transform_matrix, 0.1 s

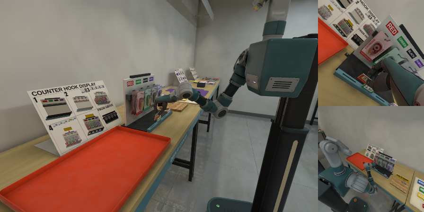R 552 -85 95, 27 -19 -94, 92 -23 31, 0, tips 15 40 124, 23 53 125, 6 52 125, -10 42 56, -22 42 51. Base. Camera 394 792 400, 17 -94 -28, -98 -18 2
matrix: 0.276 0.923 0.268 0.552 0.954 -0.230 -0.190 -0.085 -0.113 0.308 -0.945 0.095; gripper: 0.000; thumb: 0.015 0.040 0.124; index: 0.023 0.053 0.125; middle: 0.006 0.052 0.125; ring: -0.010 0.042 0.056; little: -0.022 0.042 0.051
base: 0.000 0.000 0.000

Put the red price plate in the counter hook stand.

matrix: 0.242 0.921 0.304 0.565 0.963 -0.190 -0.190 -0.052 -0.117 0.339 -0.934 0.086; thumb: 0.016 0.052 0.120; index: 0.023 0.049 0.123; middle: 0.005 0.046 0.122; little: -0.021 0.042 0.051
